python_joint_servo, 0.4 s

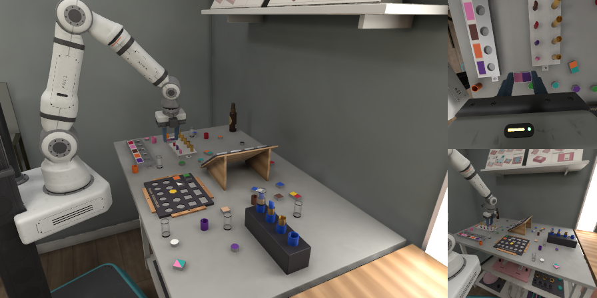R joints 17 11 126 21 45 -103, 454 -64 105, 8 23 -97, 95 -32 0, 37. Torso joints 438. Base. Camera -196 -1058 567, 63 66 -40, 72 -69 1
arm.servo_j([0.299, 0.187, 2.197, 0.361, 0.780, -1.805])
arm.gripper.move(0.037)
torso.move(0.438)
base.move(0.000, 0.000, 0.000)

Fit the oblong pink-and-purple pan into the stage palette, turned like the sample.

arm.servo_j([0.494, 0.149, 2.237, 0.359, 0.724, -1.579])
arm.gripper.move(0.035)
base.move(0.000, 0.000, -0.001)
